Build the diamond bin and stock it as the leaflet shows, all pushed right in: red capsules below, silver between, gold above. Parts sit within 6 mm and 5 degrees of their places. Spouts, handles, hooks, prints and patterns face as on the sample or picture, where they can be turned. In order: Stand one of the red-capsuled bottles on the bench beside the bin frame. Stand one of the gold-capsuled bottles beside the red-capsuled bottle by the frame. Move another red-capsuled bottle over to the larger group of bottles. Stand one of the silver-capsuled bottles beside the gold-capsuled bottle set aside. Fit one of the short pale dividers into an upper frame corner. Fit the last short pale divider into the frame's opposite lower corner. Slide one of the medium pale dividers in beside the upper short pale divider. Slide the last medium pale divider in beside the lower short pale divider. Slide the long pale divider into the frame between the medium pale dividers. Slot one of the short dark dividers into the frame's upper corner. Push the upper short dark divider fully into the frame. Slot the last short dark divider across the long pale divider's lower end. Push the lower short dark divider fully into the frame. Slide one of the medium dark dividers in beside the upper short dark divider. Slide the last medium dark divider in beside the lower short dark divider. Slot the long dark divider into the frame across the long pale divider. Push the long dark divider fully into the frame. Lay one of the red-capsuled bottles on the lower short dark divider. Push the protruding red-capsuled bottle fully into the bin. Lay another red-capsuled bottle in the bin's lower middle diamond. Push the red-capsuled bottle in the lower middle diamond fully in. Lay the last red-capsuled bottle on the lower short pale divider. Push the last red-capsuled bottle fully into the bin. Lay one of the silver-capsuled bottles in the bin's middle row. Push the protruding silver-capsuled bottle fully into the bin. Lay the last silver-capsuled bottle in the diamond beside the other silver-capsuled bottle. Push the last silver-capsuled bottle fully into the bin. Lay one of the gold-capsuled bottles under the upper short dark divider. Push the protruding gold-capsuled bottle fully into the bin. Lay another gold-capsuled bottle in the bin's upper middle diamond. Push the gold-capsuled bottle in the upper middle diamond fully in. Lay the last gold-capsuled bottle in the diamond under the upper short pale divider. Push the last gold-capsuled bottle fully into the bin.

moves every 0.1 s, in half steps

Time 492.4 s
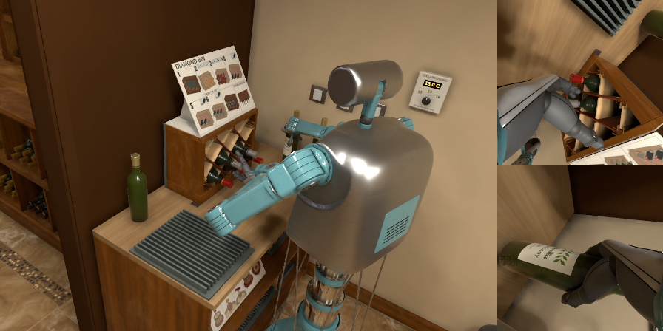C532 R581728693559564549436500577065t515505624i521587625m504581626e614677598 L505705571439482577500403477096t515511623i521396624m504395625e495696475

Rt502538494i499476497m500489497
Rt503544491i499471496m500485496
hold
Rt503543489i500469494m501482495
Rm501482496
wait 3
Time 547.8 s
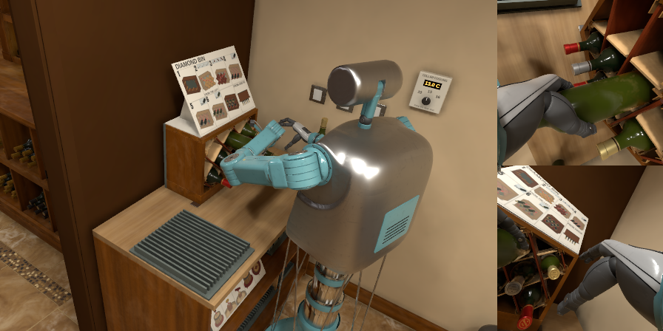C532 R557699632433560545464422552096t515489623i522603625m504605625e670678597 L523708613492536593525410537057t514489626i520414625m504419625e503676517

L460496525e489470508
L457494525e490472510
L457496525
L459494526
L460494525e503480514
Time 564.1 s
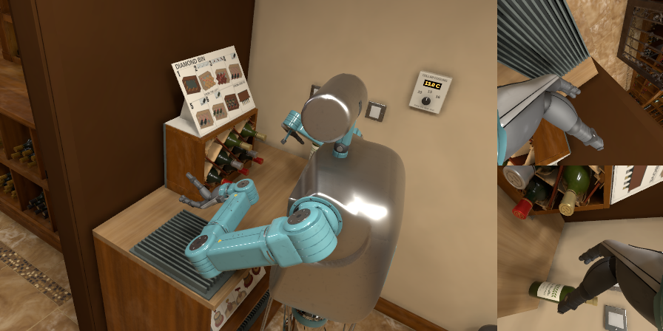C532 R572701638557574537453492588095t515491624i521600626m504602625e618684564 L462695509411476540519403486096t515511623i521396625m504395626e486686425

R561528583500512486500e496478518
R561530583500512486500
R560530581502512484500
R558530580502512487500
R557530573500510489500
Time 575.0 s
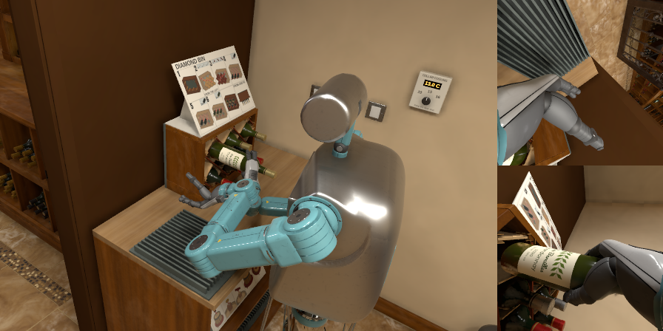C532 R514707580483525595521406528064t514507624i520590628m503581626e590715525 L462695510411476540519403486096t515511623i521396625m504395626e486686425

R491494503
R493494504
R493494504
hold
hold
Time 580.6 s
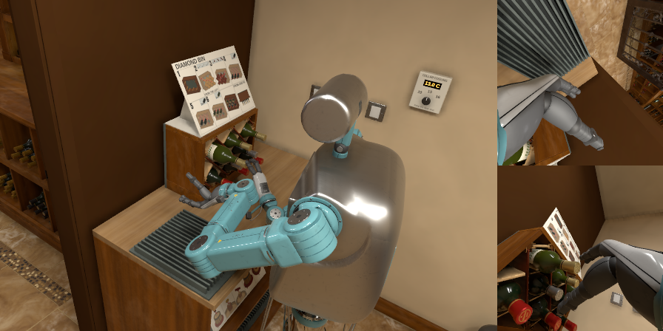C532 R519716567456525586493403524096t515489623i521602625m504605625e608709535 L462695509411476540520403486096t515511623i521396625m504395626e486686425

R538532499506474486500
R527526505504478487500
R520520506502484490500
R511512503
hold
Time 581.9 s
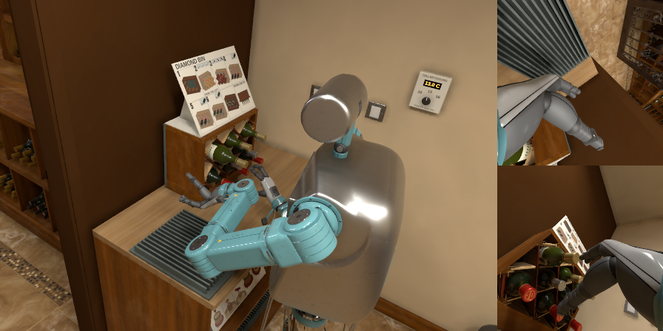C532 R524721568446527580482404520096t515489623i521602625m504605625e618702543 L462695510411476540520403486096t515511623i521396625m504395626e486686425

hold
hold
R487502507
R474502517
R464500524
R459500526
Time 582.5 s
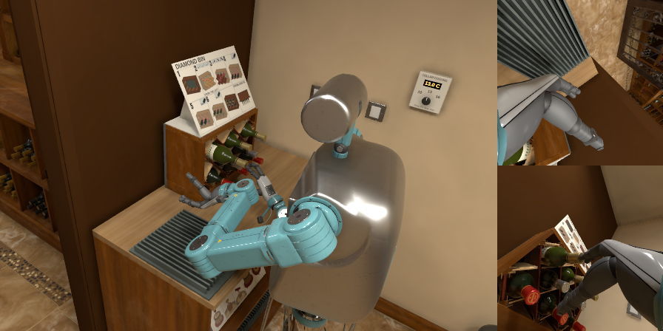C532 R519722571446527580482404520096t515489623i520602625m504605625e615703543 L462695509411476540520403486096t515511623i521396625m504395626e486686425

R454500531
R452500533i501503499
R456500529i502504499
R463500525
R471500519i502505499
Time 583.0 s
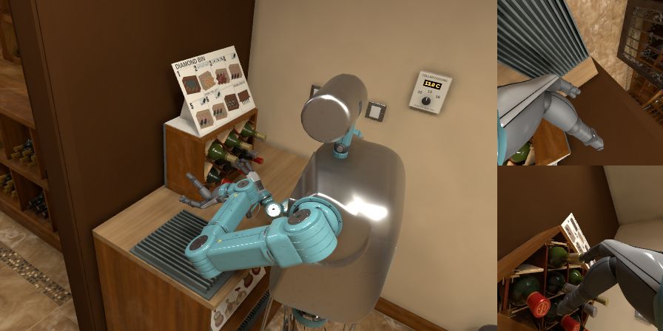C532 R509722577446526580483403520096t515489623i520603625m504605625e606706544 L462695509411476540520403486096t515511623i521396625m504395626e486686425

R480500514i503504499
R489500508
R496500504i503503499
R506500497500498497500
R517500489
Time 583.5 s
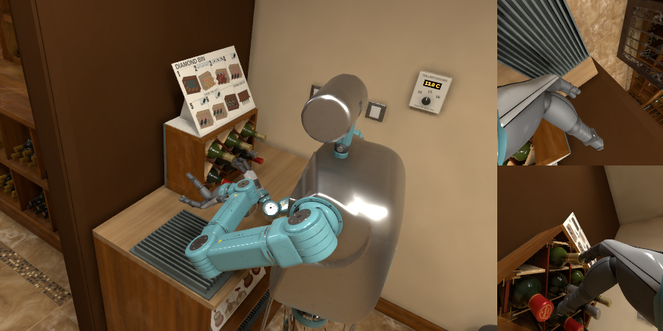C532 R507721578445526580483403519096t515489623i522606624m504605625e605706545 L462695509411476540520403486096t515511623i521396625m504395626e486686425

R526500483i501500500
R526498483i499498501e518492502
R516500490i498498501e508494503
R504502496
hold
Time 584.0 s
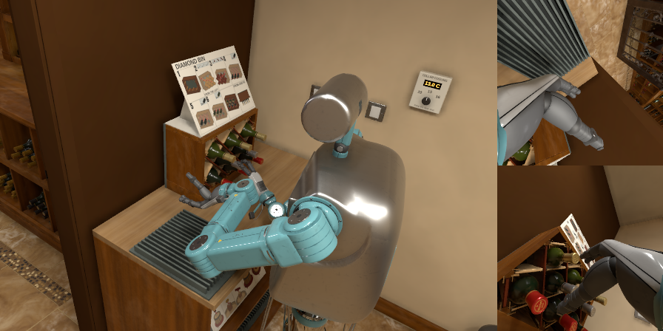C532 R511722575445527579481404519096t515489623i521605625m504605625e609704545 L462695510411476540520403486096t515511623i521396625m504395626e486686425

hold
hold
R520500486
R539500471
R544498462
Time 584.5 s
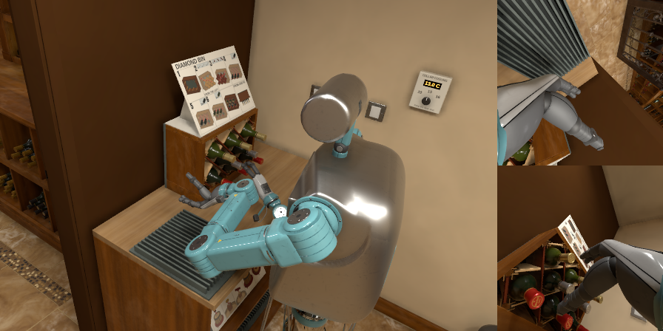C532 R517722571445527579481404519096t515489623i521605625m504605625e612704544 L462695509411476540520403486096t515511623i521396625m504395626e486686425

R539498465
R521500479
R507502493
hold
hold
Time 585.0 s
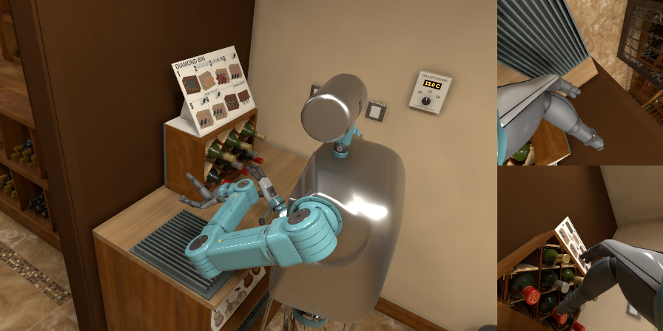C532 R521722567445527579481404519096t515489623i521605625m504605625e616703543 L462695509411476540520403486096t515511623i521396625m504395626e486686425

hold
hold
hold
hold
hold
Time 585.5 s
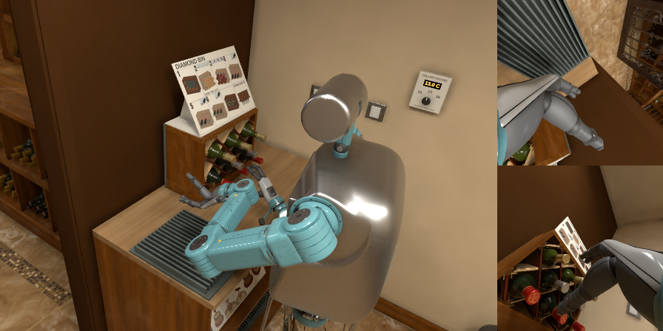C532 R521722567445527579481404519096t515489623i521605625m504605625e616703543 L462695509411476540520403486096t515511623i521396625m504395626e486686425

hold
hold
hold
hold
hold
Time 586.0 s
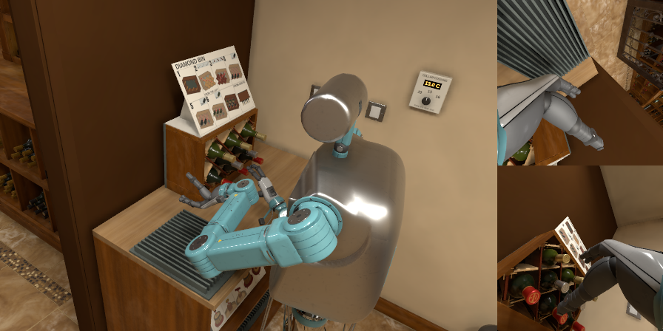C532 R521722567445527579481404519096t515489623i521605625m504605625e616703543 L462695509411476540520403486096t515511623i521396625m504395626e486686425

done
